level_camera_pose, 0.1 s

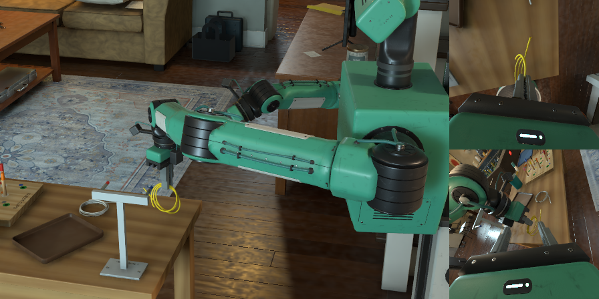R -58 806 1838, -83 47 -30, -5 47 88, 60. L -148 915 1785, -1 100 6, 57 -4 82, 3. Camera 1781, 0 41 91, 100 -1 0
R486701710417547470495547588060 L463729696499600506557496582003

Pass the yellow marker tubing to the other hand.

L463722700500599510543491590000
